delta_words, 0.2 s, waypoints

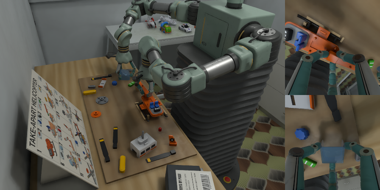R -96 654 1116, 0 100 0, 53 0 85, 64, tips 0 -40 146, 35 20 146, -34 19 147. L 32 608 869, -2 100 0, -98 -2 17, 25, tips 0 20 147, 17 -10 146, -18 -10 146. Base. Camera 686, 1 58 81, 100 -2 0

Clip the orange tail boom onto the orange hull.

R right 0 close 15t500506499i492495499m506496499 L down 1 near 1 close 15t500493497i496502498m507505497 B500500500
